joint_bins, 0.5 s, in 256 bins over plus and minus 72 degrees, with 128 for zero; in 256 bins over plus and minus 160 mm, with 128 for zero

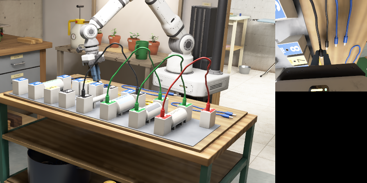R joints 15 37 95 13 55 -120, 595 -100 941, -7 21 -97, -99 -12 4, 13. Torso joints 512. Base. Camera 1876 1263 1424, -73 -63 -28, -66 75 6

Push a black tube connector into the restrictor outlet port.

107 119 134 87 135 174 0 128 128 128 128
